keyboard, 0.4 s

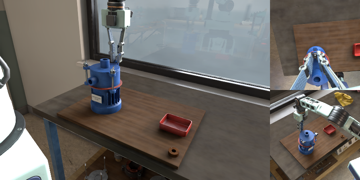R -70 212 765, 0 100 1, 94 0 -35, 16. Base. Camera 423, 2 42 91, 100 -4 0

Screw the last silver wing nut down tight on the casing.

> d1 f1 s1 e14 x7
